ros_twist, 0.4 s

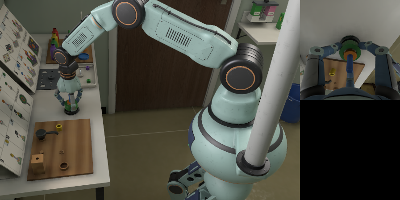R 598 -88 38, 2 -1 -100, -99 -11 -1, 47, tips 0 -32 146, 28 15 146, -27 16 146. Base. Camera 142 754 835, 10 -77 -63, -97 -21 10

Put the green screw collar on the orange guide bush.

twist: {linear: {x: -0.002, y: -0.003, z: 0.000}, angular: {x: 0.00, y: 0.02, z: 0.12}}
gripper: {position: 0.048}
thumb: {thumb_x: 0.000, thumb_y: -0.047, thumb_z: 0.015}
index: {index_x: 0.057, index_y: 0.030, index_z: 0.023}
middle: {middle_x: -0.058, middle_y: 0.033, middle_z: 0.027}
cmd_vel: {linear: {x: 0.000, y: 0.000}, angular: {z: 0.000}}
